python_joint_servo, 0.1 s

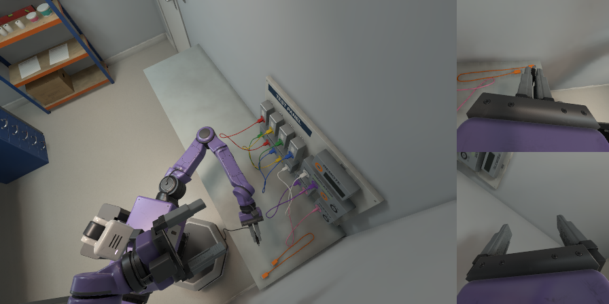R joints 157 1 104 31 89 82 -148, 406 60 784, 71 69 -16, -43 60 68, 94. L joints 101 77 85 127 102 41 -31, 483 126 188, 41 -76 -51, -88 -47 0, 10. Torso joints 689. Base. Camera 510 18 1235, -21 41 -89, 96 24 -12
right.servo_j([2.745, 0.015, 1.819, 0.546, 1.561, 1.431, -2.582])
right.gripper.move(0.094)
left.servo_j([1.765, 1.345, 1.492, 2.221, 1.788, 0.723, -0.539])
left.gripper.move(0.010)
torso.move(0.689)
base.move(0.000, 0.000, 0.000)

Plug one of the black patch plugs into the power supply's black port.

right.servo_j([2.745, 0.017, 1.819, 0.548, 1.561, 1.430, -2.581])
left.gripper.move(0.000)
base.move(0.000, 0.000, 0.001)
